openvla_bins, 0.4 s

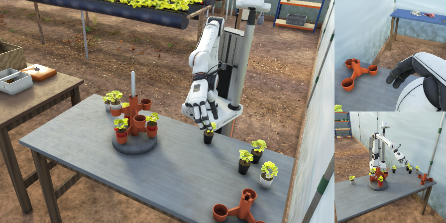R 202 44 1276, 38 88 29, -49 46 -74, 80, tips 21 16 177, 34 117 178, 9 117 178, -14 57 94, -30 56 84. Base. Camera 967, 4 -85 -53

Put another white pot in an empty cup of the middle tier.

186 173 102 132 96 111 150 128 128 128 128 128 128 128 128 128 128 128 128 128 128 128 128 128 128
